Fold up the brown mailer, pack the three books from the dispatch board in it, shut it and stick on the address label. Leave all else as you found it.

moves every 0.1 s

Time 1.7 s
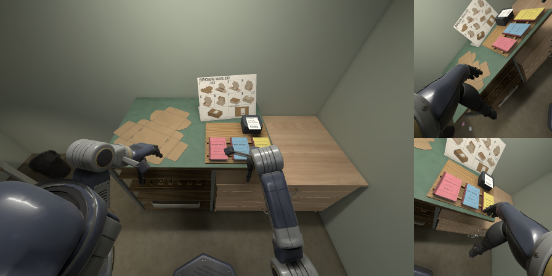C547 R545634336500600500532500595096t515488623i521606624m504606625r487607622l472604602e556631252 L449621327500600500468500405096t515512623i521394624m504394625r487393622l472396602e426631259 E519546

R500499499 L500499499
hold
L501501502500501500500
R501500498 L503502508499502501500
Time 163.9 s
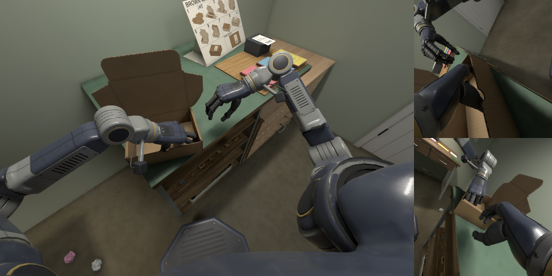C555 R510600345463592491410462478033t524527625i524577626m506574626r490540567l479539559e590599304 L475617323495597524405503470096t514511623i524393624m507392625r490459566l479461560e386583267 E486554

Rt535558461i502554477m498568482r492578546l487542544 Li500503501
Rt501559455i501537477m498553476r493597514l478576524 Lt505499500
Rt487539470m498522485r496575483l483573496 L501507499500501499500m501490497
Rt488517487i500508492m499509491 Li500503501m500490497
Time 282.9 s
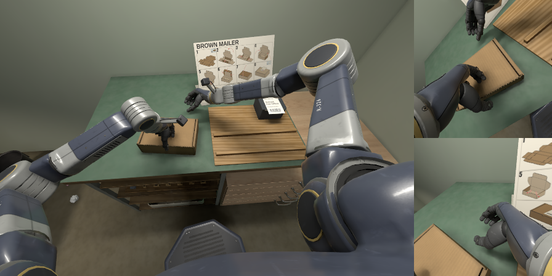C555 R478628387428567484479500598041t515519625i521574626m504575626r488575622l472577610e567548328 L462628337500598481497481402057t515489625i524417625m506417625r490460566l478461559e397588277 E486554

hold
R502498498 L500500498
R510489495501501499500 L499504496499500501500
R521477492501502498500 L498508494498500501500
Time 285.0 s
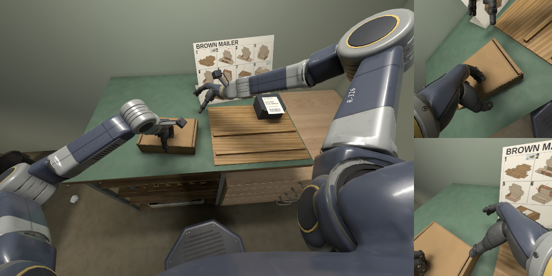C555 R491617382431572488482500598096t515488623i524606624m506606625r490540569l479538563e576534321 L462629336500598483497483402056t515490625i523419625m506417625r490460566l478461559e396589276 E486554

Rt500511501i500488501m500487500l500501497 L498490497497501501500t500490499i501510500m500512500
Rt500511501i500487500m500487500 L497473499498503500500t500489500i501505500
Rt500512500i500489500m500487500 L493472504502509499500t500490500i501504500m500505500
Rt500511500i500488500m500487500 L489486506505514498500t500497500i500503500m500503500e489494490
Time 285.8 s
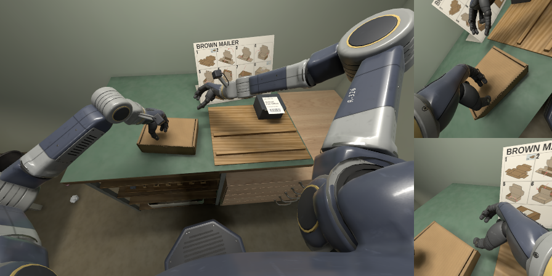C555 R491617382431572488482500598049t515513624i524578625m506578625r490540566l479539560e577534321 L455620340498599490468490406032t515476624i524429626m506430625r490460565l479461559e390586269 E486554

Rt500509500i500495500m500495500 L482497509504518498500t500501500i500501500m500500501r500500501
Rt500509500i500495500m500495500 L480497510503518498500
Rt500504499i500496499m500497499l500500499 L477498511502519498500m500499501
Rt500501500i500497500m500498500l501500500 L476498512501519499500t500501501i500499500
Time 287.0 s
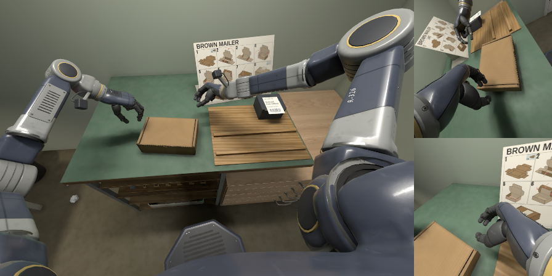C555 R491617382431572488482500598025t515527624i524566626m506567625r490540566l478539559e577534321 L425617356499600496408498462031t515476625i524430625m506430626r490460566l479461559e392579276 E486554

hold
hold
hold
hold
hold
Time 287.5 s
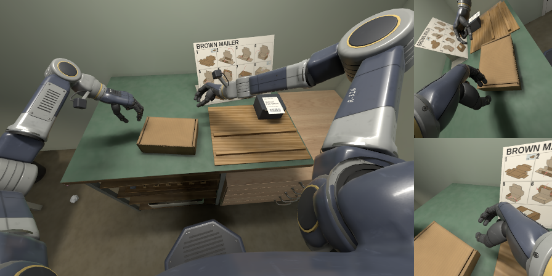C555 R491617382431572488482500598025t515527624i524567626m506567625r490540566l478539559e577534321 L425617356499600496407497462031t515476625i524430625m506430626r490460566l479461559e392579276 E486554

L500499498
hold
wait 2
L501499499
R501501498
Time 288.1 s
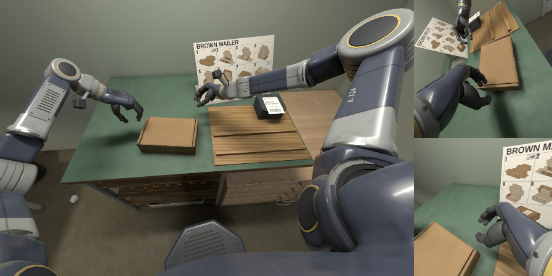C555 R491617382431572488482500598025t515527624i524567626m506567625r490540566l478539559e577534321 L424617356499600496408497462031t515476625i524430625m506430626r490460566l479461559e392579276 E486554

R503503496501501500500
R506505494502502499500
R509506493502502499500
R510507491503502499500
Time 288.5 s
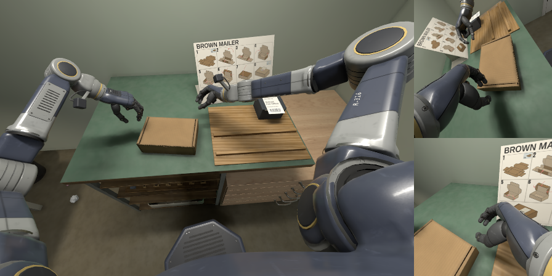C555 R493619381432572490484498599025t515527624i524567626m506567625r490540566l478539559e583539320 L425617356499600496408497462031t515476625i524430625m506430626r490460566l479461559e392579276 E486554

R512505489503503498500e526526491
R514502487503502497500e530529486
R516498485504501497500e531532482
R517493484505501497500e533534476
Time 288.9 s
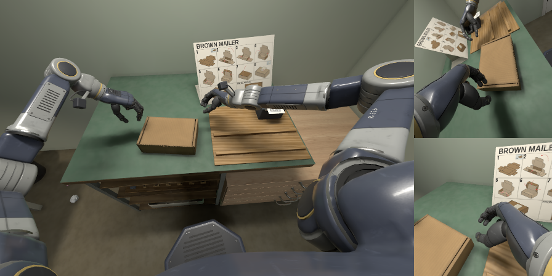C555 R499621376434575497487493599025t515527624i524567626m506567625r490540566l478539559e597552313 L425617356499600496408497462031t515476625i524430625m506430626r490460566l479461559e392579276 E486554

R519487484505500496500e529536473
R522482484505498495500e528536468
R525477483506497495500e524536465
R527474483507496496500e519537463
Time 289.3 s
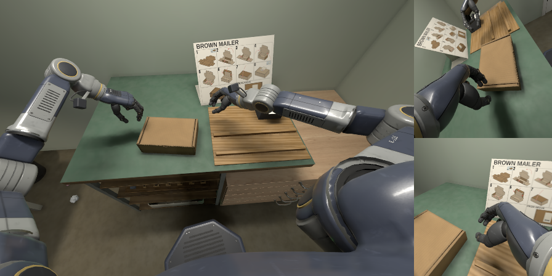C555 R509613369440580502485486598025t515527624i524567626m506567625r490540566l478539559e610569298 L425617356499600496408497462031t515476625i524430625m506430626r490460566l479461559e392579276 E486554

R528473482508495495500e514536463
R528473482509494495500e509532465
R527475483510495495500e505528468
R525478484509496495500e503523472
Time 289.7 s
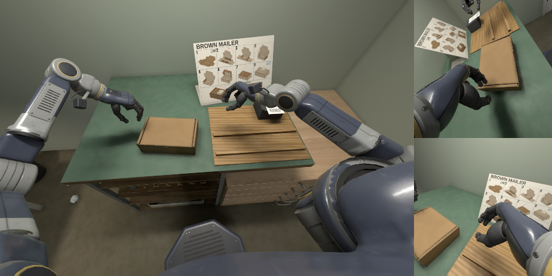C555 R520603363444583508478476595025t515527624i524567626m506567625r490540566l478539559e614583282 L425617356499600496408497462031t515476625i524430625m506430626r490460566l479461559e392579277 E486554

R522482486508496495500e500520478
R518486489507497496500e498516483
R512490492505498497500e498511489
R506494494e499505495
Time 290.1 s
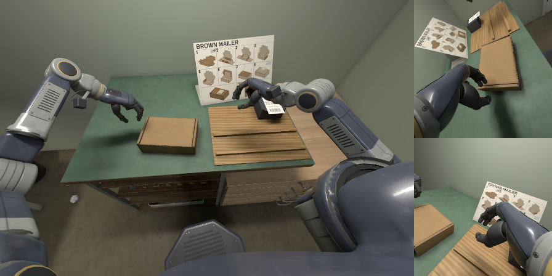C555 R530596358450585516472466590025t515527624i524567626m506567625r490540566l478539559e614590273 L425616356499600496408497462031t515476625i524430625m506430626r490460566l479461559e392579277 E486554

R502498497501499499500e499502500
hold
hold
R503500499
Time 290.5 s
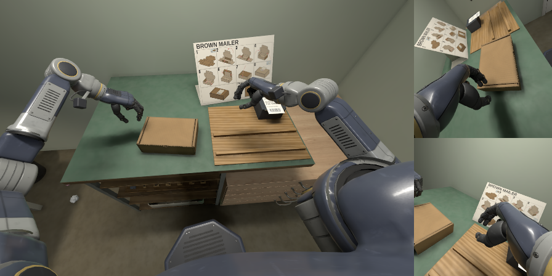C555 R531595358450585516470466589025t515527624i524567626m506567625r490540566l478539559e614591273 L425617356499600496408497462031t515476625i524430625m506430626r490460566l479461559e392579277 E486554

R520505498506501499500
R539512497512502499500
R547514496514502499500e490526450
R546513497514501498500e486523456
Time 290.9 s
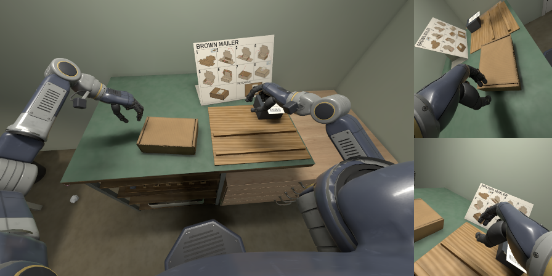C555 R545599358452582529472454584025t515527624i524567626m506567625r490540566l478539559e612599257 L425616356499600496408497462031t515476625i524430625m506430626r490460566l479461559e392579277 E486554

R538511498512501498500e479527470
R530510499510501498500e461544487
R527509499509501498500e449550499
R531510498509501498500e448543504
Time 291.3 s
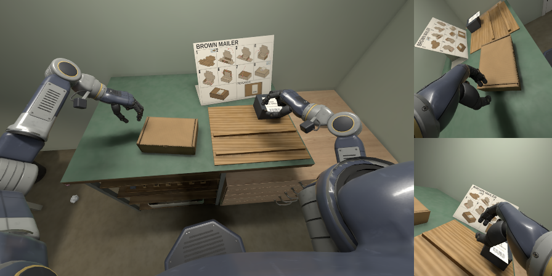C555 R560604358454577544472441576025t515527624i524567626m506567625r490540566l478539559e596617249 L424617356499600496408497462031t515476625i524430625m506430626r490460566l479461559e392579277 E486554

R540513497512501498500e453531505
R546515497514501498500e462522507
R548515497514502497500e473514511
R545516499514502497500e482509514
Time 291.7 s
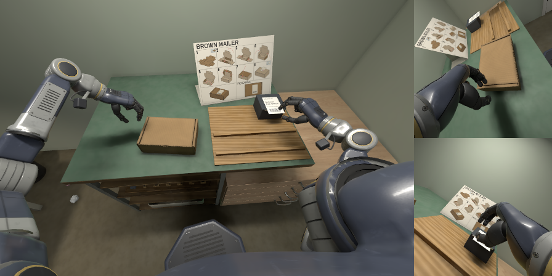C555 R579610358457568559472428563025t515527624i524567626m506567625r490540566l478539559e578627252 L425617356499600496408497462031t515476625i524430625m506430626r490460566l479461559e392579277 E486554

R542517500514501498500e489505516
R530521506513501499500e491504518
R510527516511501501500e488504518
R497524517507501502500e490503513
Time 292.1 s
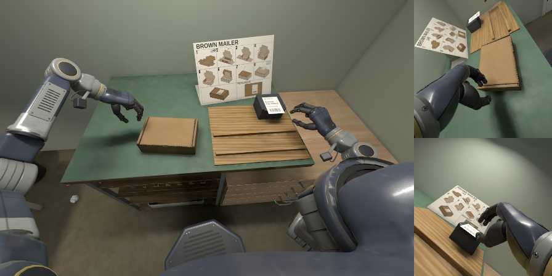C555 R591619362458556572473417549025t515527624i524567626m506567625r490540566l478539559e573629259 L424616356499600496408497462031t515476625i524430625m506430626r490460566l479461559e392579277 E486554

R496512509
hold
R500499498500500500500
hold
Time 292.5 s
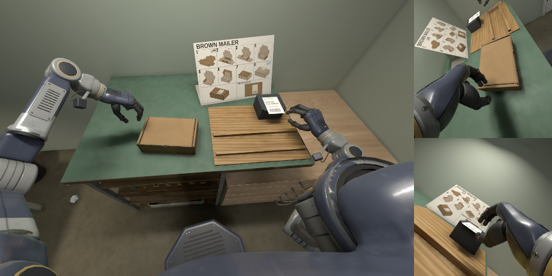C555 R590622364458553573474415547025t515527624i524567626m506567625r490540566l478539559e572630260 L425616356499600496408497462031t515476625i524430625m506430626r490460566l479461559e392579277 E486554

hold
R494511513
R490522526500499500500
R488517526
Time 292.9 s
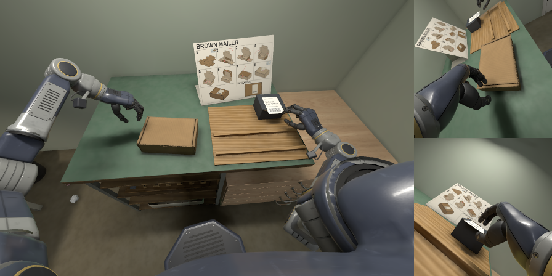C555 R588627370457553573474415547025t515527624i524567626m506567625r490540566l478539559e573629263 L425616356499600496408497462031t515476625i524430625m506430626r490460566l479461559e392579277 E486554

R490506520
R489501516
R490499515
R494499509
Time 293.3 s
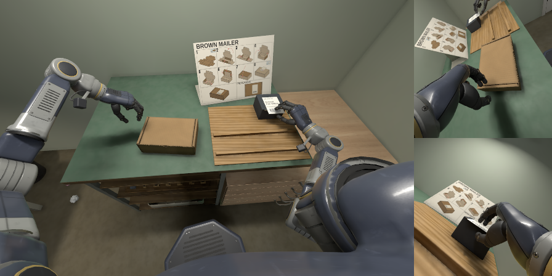C555 R584629378457554573474416547025t515527624i524567626m506567625r490540566l478539559e574628267 L425616356499600496408497462031t515476625i524430625m506430626r490460566l479461559e392579277 E486554

hold
hold
R500499499
Rt500504500i500495500m500496500
Ri500494500m500495500
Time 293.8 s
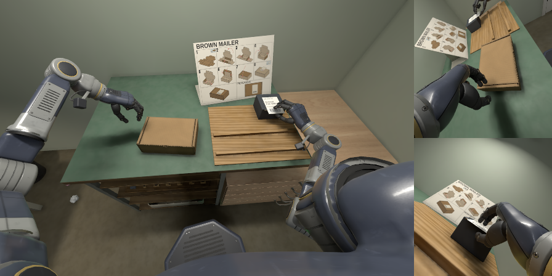C555 R583629379457554573474416547025t515527624i524567626m506567625r490540566l478539559e574628267 L425616356499600496408497462031t515476625i524430625m506430626r490460566l479461559e392579277 E486554

Rt500504500i500494500m500495500
Rt500504500i500494500m500495500
Ri500494500m500495500
Rt500503500i500494500m500495500
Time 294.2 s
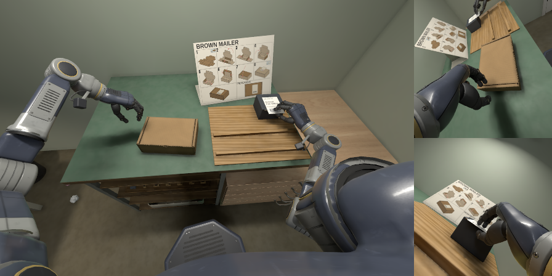C555 R583629379458554573474416547012t515532624i524559626m506560625r490540566l478539559e574628267 L425616356499600496408497462031t515476625i524430625m506430626r490460566l479461559e392579277 E486554

Rt500504501i500493500m500495500
Rt500504500m500495500
Rt500505500i499499499m501495500
Rt500504499i499495498m500499499
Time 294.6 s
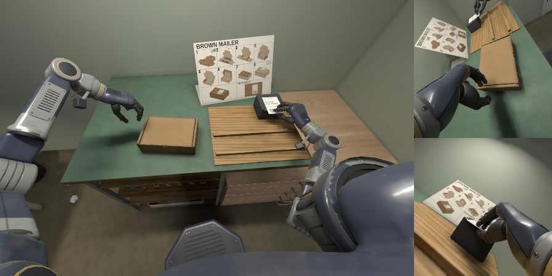C555 R583629379457553573474415546004t515536625i525554627m506555626r490540566l478539559e574628267 L425616356499600496408497462031t515476625i524430625m506430626r490460566l479461559e392579277 E486554

Rt500506498i499493498m500498498r500500498l501500498
Rt500505498r500500497
Ri498494498l500500497
Rr500500497
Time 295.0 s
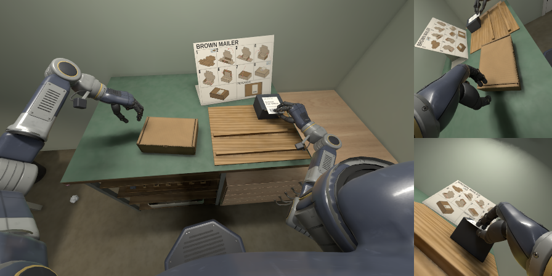C555 R583629379457553573474415546002t515536625i525552626m506554625r490540564l479540557e574628267 L425616356499600496408497462031t515476625i524430625m506430626r490460566l479461559e392579277 E486554

hold
R500500499
R500494499i499497499r500501499l501501499
R500486499
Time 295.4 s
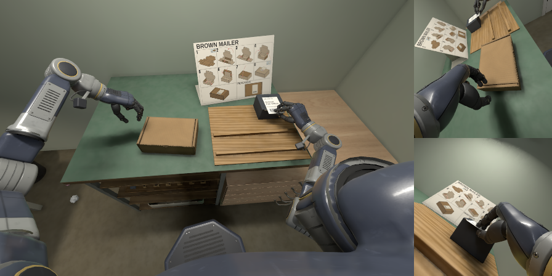C555 R583628379457553573474415546001t515536624i524551626m506553624r490540562l479540556e574628267 L425617356499600496408497462031t515476625i524430625m506430626r490460566l479461559e392579277 E486554

R500481499
R501479497
R502474495
R503468494i501502500e509496498
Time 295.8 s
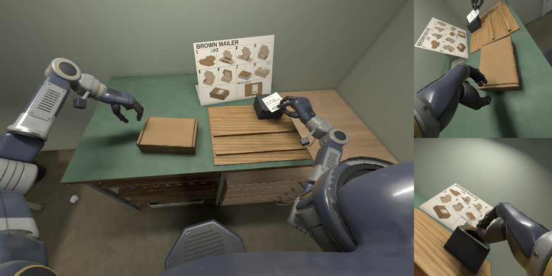C555 R583619378457554573474416547000t515538624i523548625m506553624r491541561l479540555e575628267 L425616356499600496408497462031t515476625i524430625m506430626r490460566l479461559e392579277 E486554

R504466493
R504466493
R503466493
R503468493
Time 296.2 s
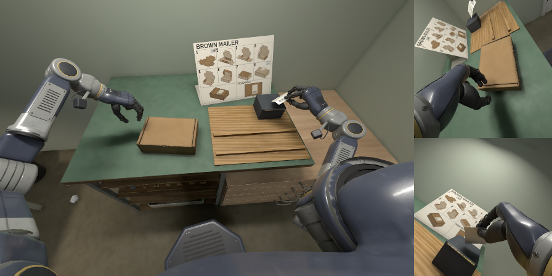C555 R585604376458554573474416547000t515538624i523548625m506553624r491541561l479540555e580626267 L425617356499600496408497462031t515476625i524430625m506430626r490460566l479461559e392579277 E486554

R502480495
R501492497501500500500
hold
R499500499
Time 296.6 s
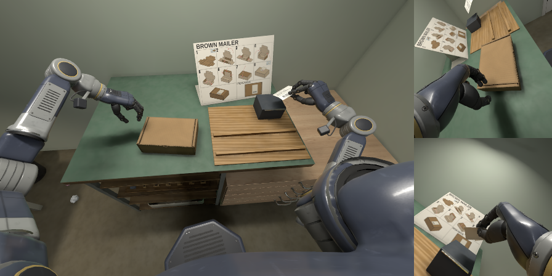C555 R586599375458553573474415546000t515538624i523548625m506553624r491541561l479540555e581625267 L425617356499600496408497462031t515476625i524430625m506430626r490460566l479461559e392579277 E486554

hold
hold
R500499499
Re493502508
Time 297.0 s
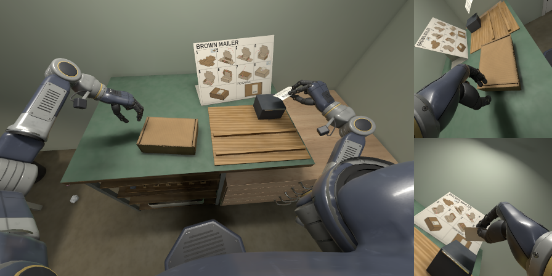C555 R586599375458553573474415546000t515538624i523548625m506553624r491541561l479540555e581625267 L425617356499600496408497462031t515476625i524430625m506430626r490460566l479461559e392579277 E486554

Re486504514
Re484504515
Re486502514
Re486501514
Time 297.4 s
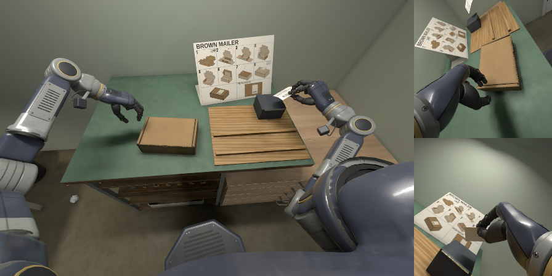C555 R586599375458553573474415546000t515538624i523548625m506553624r491541561l479540555e575627273 L425617356499600496408497462031t515476625i524430625m506430626r490460566l479461559e392579277 E486554

Re486501514
Re487500514
Re487500514
Re487499515
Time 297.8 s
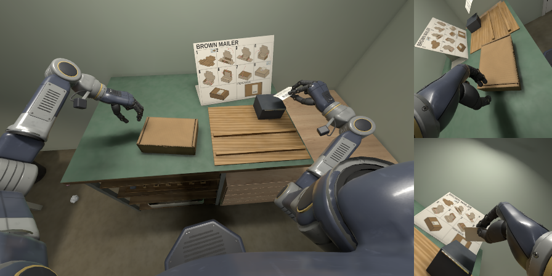C555 R586599375457553573474415546000t515538624i523548625m506553624r491541561l479540555e568627279 L425617356499600496408497462031t515476625i524430625m506430626r490460566l479461559e392579277 E486554

Re487498515
Re487497515
Re487496516
Re487496516
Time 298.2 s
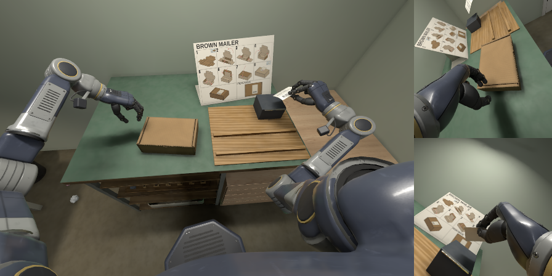C555 R586599375458553573474415546000t515538624i523548625m506553624r491541561l479540555e563626285 L425617356499600496408497462031t515476625i524430625m506430626r490460566l479461559e392579277 E486554

Re487495517
Re487493518
Re487492518
Re487491519
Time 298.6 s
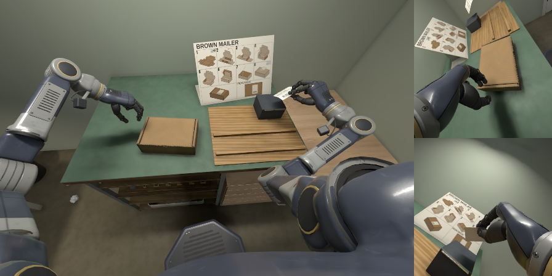C555 R586599375457553573474415546000t515538624i523548625m506553624r491541561l479540555e557623293 L425617356499600496408497462031t515476625i524430625m506430626r490460566l479461559e392579277 E486554

Re487489520
R488499496e481495509
R468500491500501500500e472509486
R454500487500502500500
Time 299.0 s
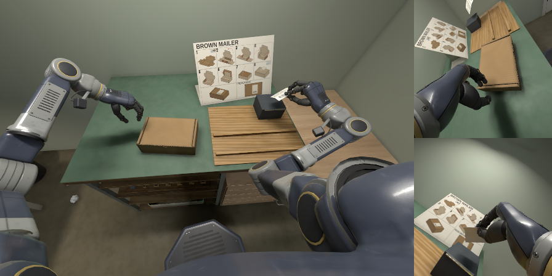C555 R579599373458553574474415546000t515538624i523548625m506553624r491541561l479540555e548623294 L424617356499600496408497462031t515476625i524430625m506430626r490460566l479461559e392579276 E486554

R450499486501503500500
R450500486
R450501486501502501500
R451500487501502501500
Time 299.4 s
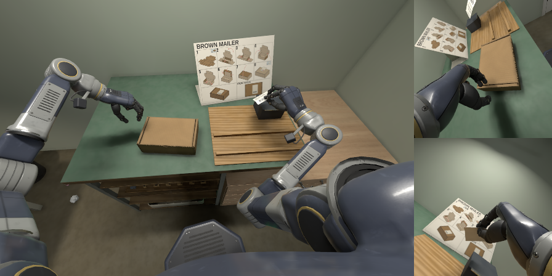C555 R558600368461552576476415547000t515538624i523548625m506553624r491541561l479540555e540631271 L425617356499600496408497462031t515476625i524430625m506430626r490460566l479461559e392579277 E486554

R451500487501502501500
R451500487501502500500
R451500486501502500500
R451501487501502501500
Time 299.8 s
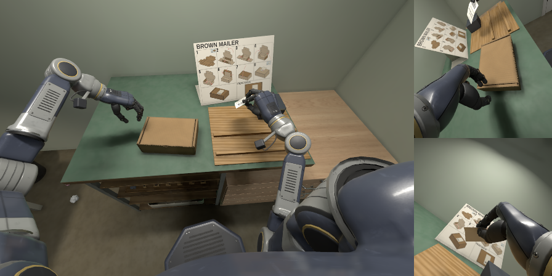C555 R538600363463552577477415547000t515538624i523548625m506553624r491541561l479540555e551633246 L425617356499600496408497462031t515476625i524430625m506430626r490460566l479461559e392579277 E486554

R451501487501502501500
R454500487502502501500
R460499489502502501500
R464499490501502500500
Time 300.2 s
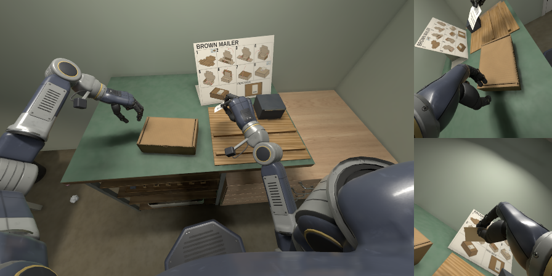C555 R518600358465551579479414546000t515538624i523548625m506553624r491541561l479540555e560631239 L425617356499600496408497462031t515476625i524430625m506430626r490460566l479461559e392579277 E486554

R466499490501502500500
R467499490
R468500491
R467500491501501500500
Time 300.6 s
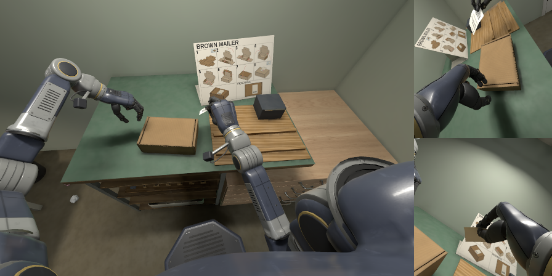C555 R501600354467550580481413546000t515538624i523548625m506553624r491541561l479540555e555631238 L425617356499600496408497462031t515476625i524430625m506430626r490460566l479461559e392579277 E486554

R466501490
R466500490500501501500
R462500489500501501500
R457500488501501500500
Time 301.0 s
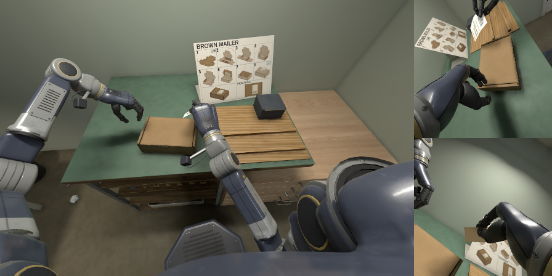C555 R486600350468549581482413546000t515538624i523548625m506553624r491541561l479540555e552632242 L425617356499600496408497462031t515476625i524430625m506430626r490460566l479461559e393579277 E486554

R453500487502502500500
R451499486501502501500
R461504496503502502500
R478514514506501502500
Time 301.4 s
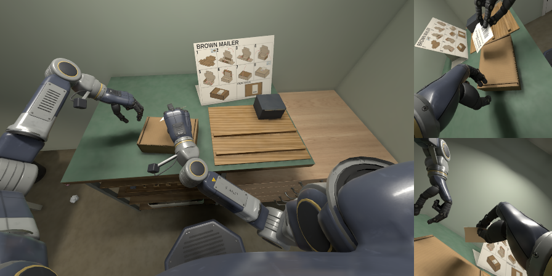C555 R466601346470546584485411544000t515538624i523548625m506553624r491541561l479540555e553633264 L425617356499600496408497462031t515476625i524430625m506430626r490460566l479461559e393579277 E486554

R492516519506500502500
R500509510
hold
hold
